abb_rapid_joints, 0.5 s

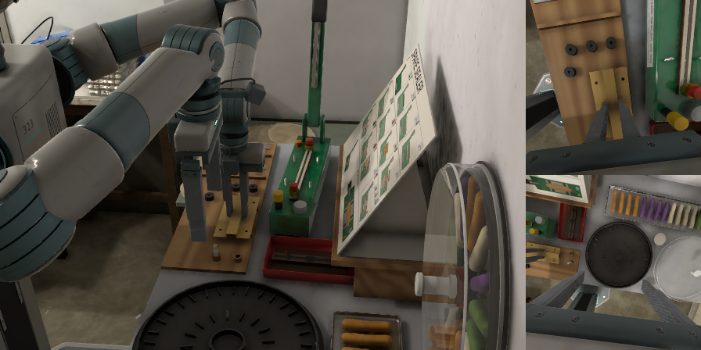R joints 118 47 -89 114 -64 101 -110, 496 -233 291, 0 0 -100, 0 -100 0, 128. L joints 106 30 -114 123 -88 69 -2, 483 112 40, 0 0 -100, 100 -3 0, 22. Torso joints 664. Base. Camera 689 -1047 870, -10 84 -53, 99 10 -3
T_ROB_R: MoveAbsJ [117.5,46.9,-89.4,114.3,-64.1,100.7,-110.1], vmax, fine, tool0;
T_ROB_R: g_MoveTo 128.0;
T_ROB_L: MoveAbsJ [105.6,29.9,-114.4,123.4,-87.8,69.1,-1.5], vmax, fine, tool0;
T_ROB_L: g_MoveTo 22.2;
Set_torso [663.9];
Set_base [0.0,0.0,0.0];

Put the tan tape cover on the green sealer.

T_ROB_R: MoveAbsJ [117.6,46.8,-89.4,114.1,-64.1,100.8,-110.1], vmax, fine, tool0;
T_ROB_L: MoveAbsJ [113.4,34.6,-110.5,118.3,-76.4,75.4,-14.9], vmax, fine, tool0;
T_ROB_L: g_MoveTo 19.5;
